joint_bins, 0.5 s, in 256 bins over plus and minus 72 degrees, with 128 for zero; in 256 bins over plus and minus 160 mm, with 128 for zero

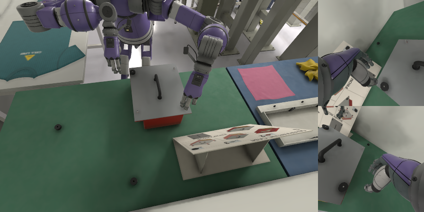R joints 127 21 -87 127 63 -96 98, 419 34 196, 0 0 -100, 99 11 0, 42, tips 15 18 125, 24 76 125, 6 75 125, -10 40 66. L joints 97 64 -50 87 80 -73 -1, 586 363 196, 0 0 -100, -95 31 0, 42, tips 15 -19 124, 24 -75 125, 6 -75 125, -10 -40 66. Torso joints 400. Base. Camera 965 264 731, -54 -2 -84, -8 100 2

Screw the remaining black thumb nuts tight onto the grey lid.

124 163 128 109 135 166 61 111 128 128 128 128 128 128 128 128 128 128 128 128 137 108 123 110 109 126 144 111 128 128 128 128 128 128 128 128 128 128 128 128 128 128 128 128
